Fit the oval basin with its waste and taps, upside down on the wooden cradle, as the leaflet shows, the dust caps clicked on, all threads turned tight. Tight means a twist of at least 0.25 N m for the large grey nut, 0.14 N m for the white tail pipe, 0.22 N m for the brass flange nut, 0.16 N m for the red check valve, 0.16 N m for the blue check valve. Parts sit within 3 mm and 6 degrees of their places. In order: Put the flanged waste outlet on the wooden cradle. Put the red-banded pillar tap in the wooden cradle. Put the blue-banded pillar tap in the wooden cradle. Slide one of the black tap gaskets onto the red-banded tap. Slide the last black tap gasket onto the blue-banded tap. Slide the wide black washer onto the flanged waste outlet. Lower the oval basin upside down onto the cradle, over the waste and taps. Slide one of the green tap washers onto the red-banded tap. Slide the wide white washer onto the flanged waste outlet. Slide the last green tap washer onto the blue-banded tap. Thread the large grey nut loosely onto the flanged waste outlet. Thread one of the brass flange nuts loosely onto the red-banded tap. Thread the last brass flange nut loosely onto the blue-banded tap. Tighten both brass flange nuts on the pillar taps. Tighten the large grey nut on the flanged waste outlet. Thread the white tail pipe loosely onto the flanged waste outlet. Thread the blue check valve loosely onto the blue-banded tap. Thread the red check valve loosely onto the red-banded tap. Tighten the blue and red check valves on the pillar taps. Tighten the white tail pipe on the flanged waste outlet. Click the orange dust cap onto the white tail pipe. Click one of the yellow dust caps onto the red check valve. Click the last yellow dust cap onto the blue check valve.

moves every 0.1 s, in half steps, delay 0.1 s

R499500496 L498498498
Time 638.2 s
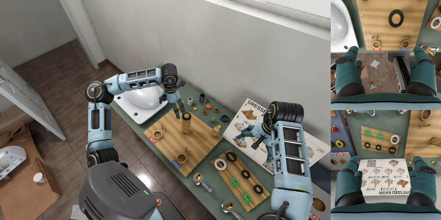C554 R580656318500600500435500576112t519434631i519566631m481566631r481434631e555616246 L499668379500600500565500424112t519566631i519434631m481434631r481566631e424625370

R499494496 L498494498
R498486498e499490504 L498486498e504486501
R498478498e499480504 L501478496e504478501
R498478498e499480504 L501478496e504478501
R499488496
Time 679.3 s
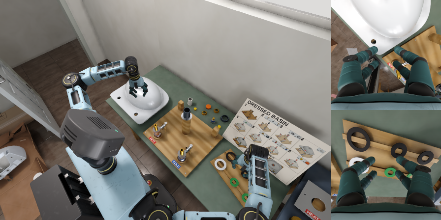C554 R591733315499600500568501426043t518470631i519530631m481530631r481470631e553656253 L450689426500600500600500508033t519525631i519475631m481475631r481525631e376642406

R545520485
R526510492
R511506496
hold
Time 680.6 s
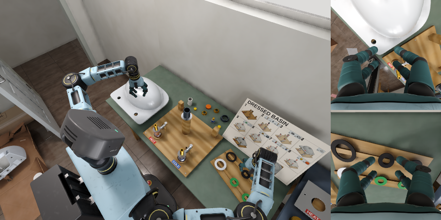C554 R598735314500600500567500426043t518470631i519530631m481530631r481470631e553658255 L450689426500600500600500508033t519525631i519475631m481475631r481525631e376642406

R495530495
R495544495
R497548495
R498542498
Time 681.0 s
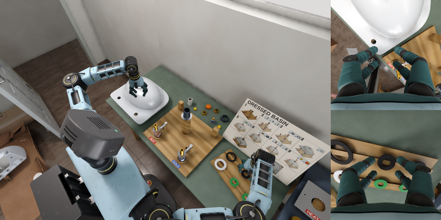C554 R597742313500600500566500425043t518470631i519530631m481530631r481470631e552661256 L450689426500600500600500508033t519525631i519475631m481475631r481525631e376642406

R498530498t500505500i500495500m500495500r500506500
R498516498
Ri500495500r500506500
Rt500505500i500495500m500495500r500504500
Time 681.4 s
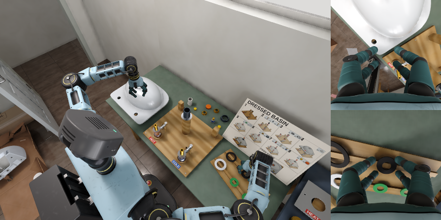C554 R597744313501600500566500425037t518472631i519525631m481530631r481476631e552662257 L449689426500600500600500508033t519525631i519475631m481475631r481525631e377642406

Rt500505500
hold
Rt500505500m500499500
Rt500501500i500495499m500496500r500506499
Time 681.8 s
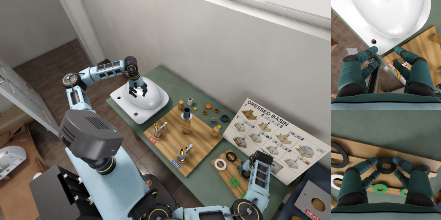C554 R597744313501600499566499425029t518477631i519522631m481528630r481477631e552662258 L450689426500600500600500508033t519525631i519475631m481475631r481525631e377642406

Rt500501499i500494498m500496500r500507498
Rt500500499
hold
Rt500501500i500496499m500494500r500505499
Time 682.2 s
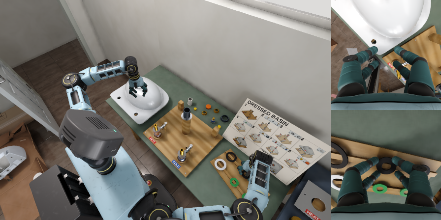C554 R597744313501600499566499425025t518478630i519520630m481528630r481479631e552662258 L450689426500600500600500508033t519525631i519475631m481475631r481525631e377642406

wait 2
R498496498504504503500t500505499i500489497m500487499r500512497
R498480498504508503500t500507498i500486496m500484497r500515495
R498466498504522501500t500508498i500486495m500484497r500515495
R498458498502532500500t500506498i500484494m500489497r500516494
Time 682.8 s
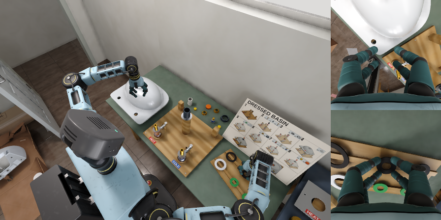C554 R597742313500600500563500422017t518484629i519517630m481519629r481482631e552661256 L450689426500600500600500508033t519525631i519475631m481475631r481525631e377642406

R497464495500534500500t500503499i500487496m500493498r500514495
R498476498500528500500t500501500i500490497m500495499r500512496
R498488498500518500500t500498501i500495499m500499500r500507498
Rt500491502i500505500m500505501r500496500
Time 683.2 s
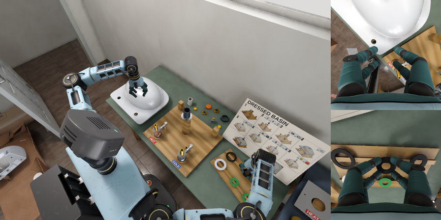C554 R597737313500600500549500413017t518483629i519517630m481519629r481482631e553659255 L450689426500600500600500508033t519525631i519475631m481475631r481525631e376642406

R498498498500504500500t500487502i500512501m500510502r500489501
Ri500514501m500511502r500488501
Ri500510500m500507501r500491500
hold
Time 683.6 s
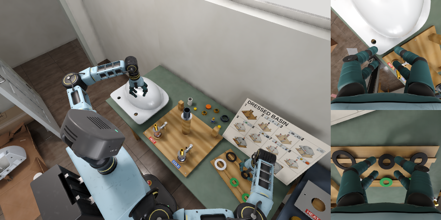C554 R597737313500600500547500412042t518471631i519529631m481529631r481472631e553659254 L450689426500600500600500508033t519525631i519475631m481475631r481525631e376642406

Ri500501500
hold
R498512498
R495532493
R495546493
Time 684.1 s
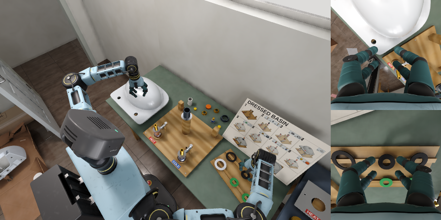C554 R597739313500600500547500412043t518470631i519530631m481530631r481470631e553660255 L450689426500600500600500508033t519525631i519475631m481475631r481525631e376642406

R495548493
R497534495t500506500i500495500m500495500r500505500
R498520498
Rt500506500i500495500m500495500
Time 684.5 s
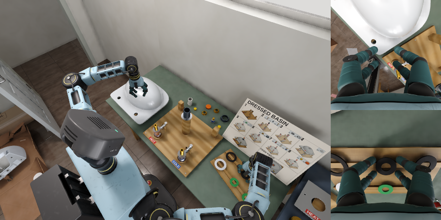C554 R597746312500600500547500412036t518474631i519527631m481527631r481473631e552662256 L450689426500600500600500508033t519525631i519475631m481475631r481525631e376642406

Rt500504500i500495500m500495500r500505500
Rt500502500i500498500m500498500r500501500
Rt500504499i500495499m500494499r500505499
hold
Rt500504499i500494499m500493499r500506499
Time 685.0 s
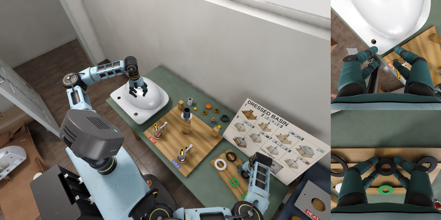C554 R597746312500600500547500412029t518478631i519524631m481525631r481476631e552663256 L450689426500600500600500508033t519525631i519475631m481475631r481525631e376642406

R498502498r500505499
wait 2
R494480501
R485456506
R456436522
R425430539
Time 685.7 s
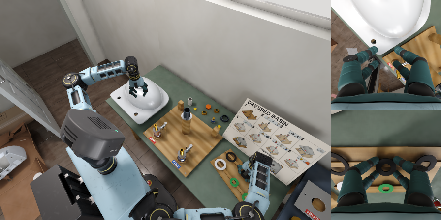C554 R595742313500600500547500412028t518478631i519523631m481524631r481476631e552660254 L450689426500600500600500508033t519525631i519475631m481475631r481525631e376642406

R394432557e503464494
R376436568500500502500e502468510
R366438573e503468523
R361440574
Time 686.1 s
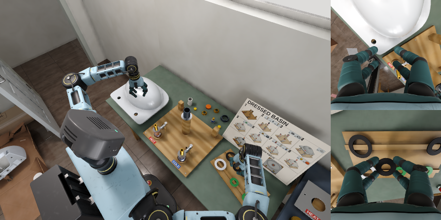C554 R579731323501600500547500412028t518478631i519523631m481524631r481476631e553654253 L450689426500600500600500508033t519525631i519475631m481475631r481525631e376642406

R359440574
R359438574
R361438576
R361438576
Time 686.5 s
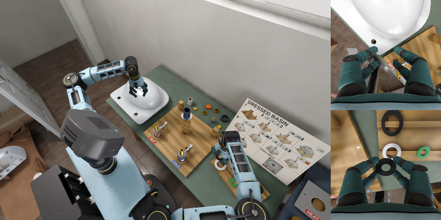C554 R556721335501600500547500412028t518478631i519523631m481524631r481476631e553650261 L450689426500600500600500508033t519525631i519475631m481475631r481525631e376642406

R361438574
R361440574
R361440574e468468600
R362440572
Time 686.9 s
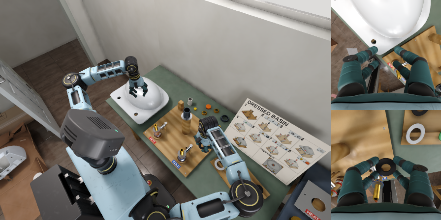C554 R533711348500600500547500412028t518478631i519523631m481524631r481476631e550646276 L450689426500600500600500508033t519525631i519475631m481475631r481525631e376642406

R362440572
R362442572
R361454574
R359470576
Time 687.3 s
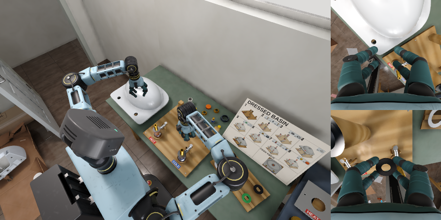C554 R510701361500600500547500412028t518478631i519523631m481524631r481476631e540641294 L450689426500600500600500508033t519525631i519475631m481475631r481525631e376642406

R357494575
R359516574
R375532566
R397540555
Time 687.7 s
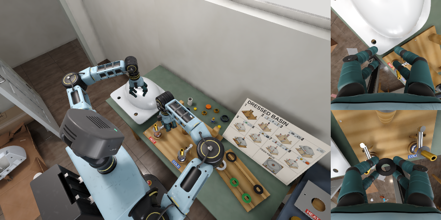C554 R487700374500600499547499412028t518478631i519523631m481524631r481476631e524642311 L450689427500600500600500508033t519525631i519475631m481475631r481525631e377642406

R430540536
R459536520
R483526507
R493518503
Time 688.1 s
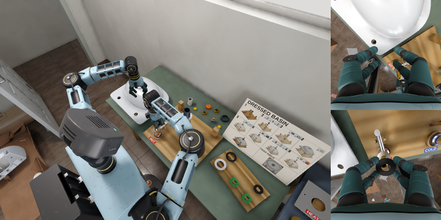C554 R475707381500600499547499412028t518478631i519523631m481524631r481476631e516646317 L450689427500600500600500508033t519525631i519475631m481475631r481525631e377642406

hold
hold
hold
hold
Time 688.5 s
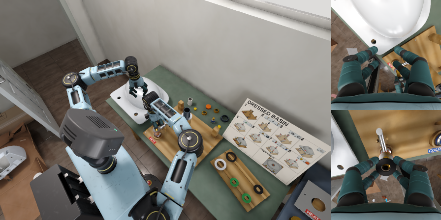C554 R474708381500600500547500412028t518478631i519523631m481524631r481476631e515646317 L450689426500600500600500508033t519525631i519475631m481475631r481525631e377642406

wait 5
R501500496
hold
hold
R499504496495500509500
R497508493491500519500
R497512493488500523500
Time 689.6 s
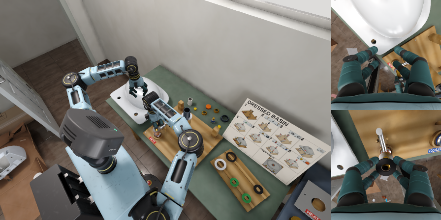C554 R474709381497600498547500412028t518478631i519523631m481524631r481476631e516648317 L450689426500600500600500508033t519525631i519475631m481475631r481525631e377642406

R499512496491500519500
R497508495494500511500
R495506493
R495506493500500498500
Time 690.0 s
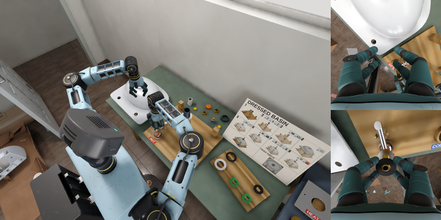C554 R473711381487599493547500412028t518478631i519523631m481524631r481476631e516651317 L450689426500600500600500508033t519525631i519475631m481475631r481525631e377642406

R497510495503502494500
R499516496508500489500
R499522496511500483500
R499534496509500483500
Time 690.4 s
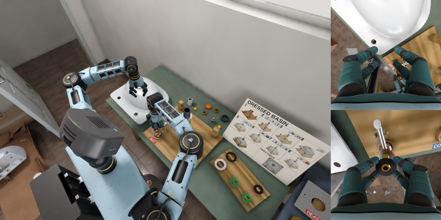C554 R473713380491599496547500412028t518478631i519523631m481524631r481476631e516650317 L450689427500600500600500508033t519525631i519475631m481475631r481525631e377642406

R499544496506500487500
R498550498505500491500
R498546498
R499530496503500496500
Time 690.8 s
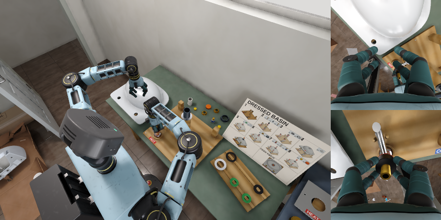C554 R473720381499600499547500412028t518478631i519523631m481524632r481476631e515652317 L450689426500600500600500508033t519525631i519475631m481475631r481525631e377642406

R501516496
hold
hold
hold
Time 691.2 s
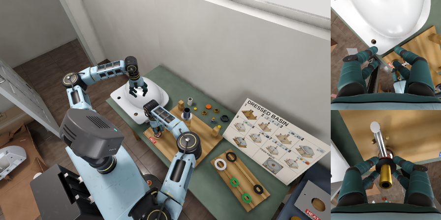C554 R473723380500600500547500412028t518478631i519523631m481524632r481476631e514653318 L450689426500600500600500508033t519525631i519475631m481475631r481525631e377642406

Rt500501500i500498499m500497499r500502500
Rt500499500i500499500m500500501r500499500
Rt500498500i500502500m500502500r500498500
Rt500496500i500504500m500504500r500496500
Rt500493500i500507500m500507499r500494500
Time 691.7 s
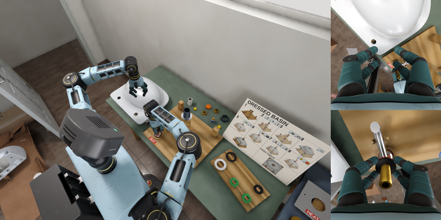C554 R473723380500600500547500412031t519476631i519524631m481525632r481474631e514653317 L450689426500600500600500508033t519525631i519475631m481475631r481525631e377642406

Rt500493500m500505499r500494500
Rt500496500r500498500
hold
R501486496r500501500
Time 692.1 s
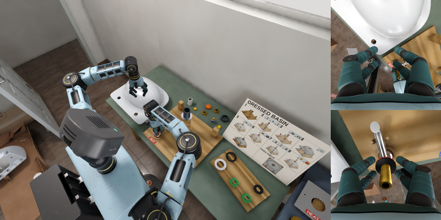C554 R473723380500600500547500412044t519470631i519530631m481531631r481469631e514653318 L450689426500600500600500508033t519525631i519475631m481475631r481525631e377642406

R501462496
R507432493m500499500
R516402486
R541394472
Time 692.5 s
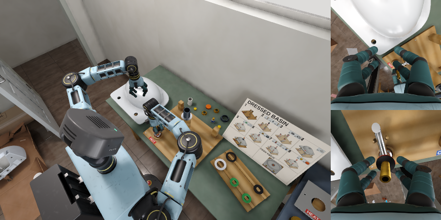C554 R474714380500600500547500412044t519470631i519530631m481530631r481469631e517649316 L450689427500600500600500508033t519525631i519475631m481475631r481525631e377642406

R573408448
R604432429
R626456416
R635478411
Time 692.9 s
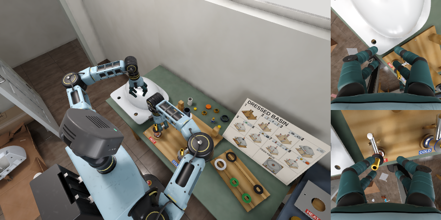C554 R486702372500600501547501412044t519470631i519530631m481530631r481469631e531642306 L450689426500600500600500508033t519525631i519475631m481475631r481525631e377642406

R637498410
R636516407
R636528407
R636536407
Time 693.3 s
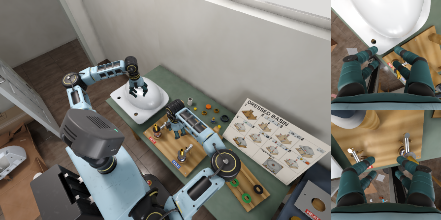C554 R508702358500600501547501412044t519470631i519530631m481530631r481470631e545642286 L450689426500600500600500508033t519525631i519475631m481475631r481525631e376642406

R633542409
R633546409e533516388
R631548409
R633546411
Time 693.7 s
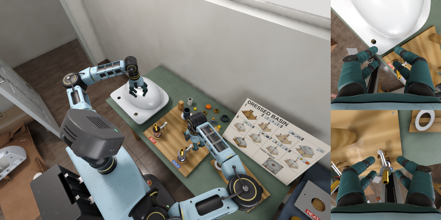C554 R531709343499600501547501412044t519470631i519530631m481530631r481470631e552645267 L450689426500600500600500508033t519525631i519475631m481475631r481525631e376643406

R631546411
R631548411
R633548411
R633548411
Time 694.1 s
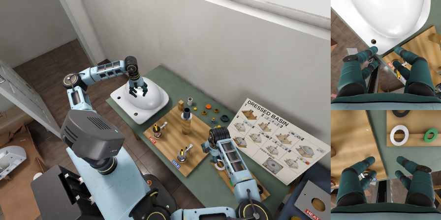C554 R553716329499600500547501412044t519470631i519530631m481530631r481469631e553650251 L450689426500600500600500508033t519525631i519475631m481475631r481525631e376643406

R633548411e495514443
R631548411e493510454
R631546411
R631546413
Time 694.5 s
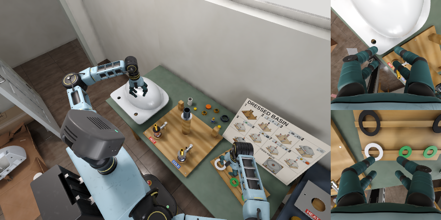C554 R575724314499600500547501412044t519470631i519530631m481530631r481469631e552652242 L450689426500600500600500508033t519525631i519475631m481475631r481525631e376642406

R631546413
R622542417
R608538428
R586530442
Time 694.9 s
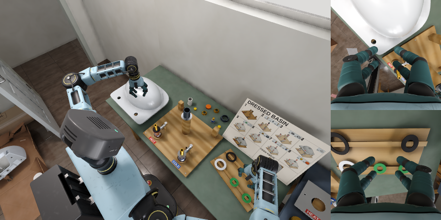C554 R596732300499600500547501412044t519470631i519530631m481530631r481470631e552656242 L450689426500600500600500508033t519525631i519475631m481475631r481525631e376642406

R563522459
R540512474
R521508485
R509502493
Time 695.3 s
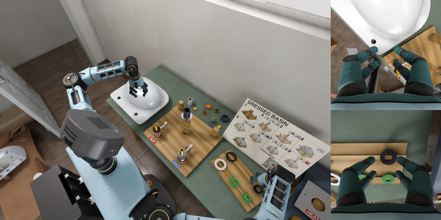C554 R607736293499600500547501412044t519470631i519530631m481530631r481470631e552658245 L450689426500600500600500508033t519525631i519475631m481475631r481525631e376642406

hold
hold
hold
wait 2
R498498502
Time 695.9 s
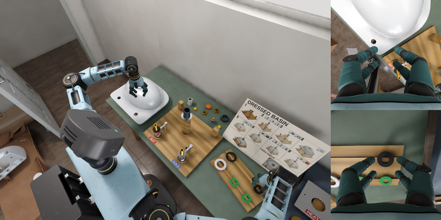C554 R608736293500600500547500412044t519470631i519530631m481530631r481469631e552658245 L450689426500600500600500508033t519525631i519475631m481475631r481525631e376642406

R496498501
hold
hold
hold
R500524500
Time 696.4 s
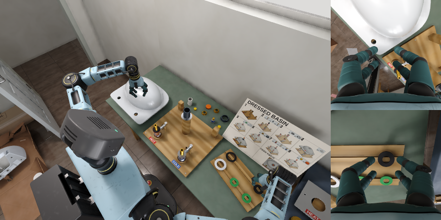C554 R607736293500600500547500412044t519470631i519530631m481530631r481469631e552658245 L450689426500600500600500508033t519525631i519475631m481475631r481525631e376642406

R500548502
R500558502
R500550502t500505500i500495500m500495500r500505500
R498530498
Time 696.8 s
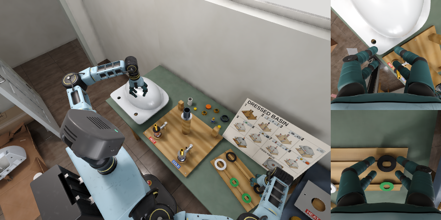C554 R608744293499600500547500412043t519471631i519530631m481529631r481470631e552662248 L450689426500600500600500508033t519525631i519475631m481475631r481525631e376642406

R498514498t500505500i500495500m500495500r500505500
Rt500505500i500494500m500495500r500505500
Rt500502500i500497500m500498500r500502500
Rt500504499i500494499m500495499r500506499
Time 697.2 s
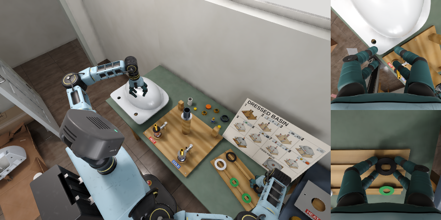C554 R608746293500600500547500412033t519476631i519525631m481524631r481475631e552662249 L450689426500600500600500508033t519525631i519475631m481475631r481525631e376642406

Rt500503499
Rt500504499i500494499m500494499r500506499
Ri500494499r500505499
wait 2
R496480501
R487456504
R461436516
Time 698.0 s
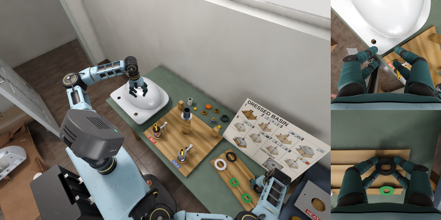C554 R607744294500600500547500412030t519477631i519524631m481523631r481477631e552661248 L450689426500600500600500508033t519525631i519475631m481475631r481525631e376642406

R429432530
R398434545e494460457
R378438554
R367440561
